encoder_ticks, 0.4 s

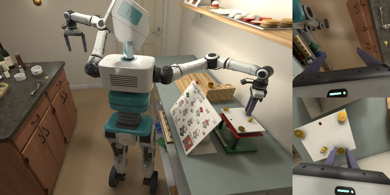R joints 113 60 69 70 80 95 149, -14 -751 187, 0 0 -100, 98 -21 0, 37. L joints 138 -9 93 85 43 98 101, 329 502 383, 0 0 -100, 0 100 0, 128. Torso joints 392. Base. Camera -906 -289 835, 81 15 -56, 18 -98 -1
3334,2733,2830,2845,2955,3127,3744,37,3618,1951,3105,3016,2536,3162,3200,128,392,0,0,2048

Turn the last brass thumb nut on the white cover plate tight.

3350,2729,2830,2847,2941,3116,3213,37,3617,1951,3106,3017,2536,3161,3200,128,393,0,0,2048
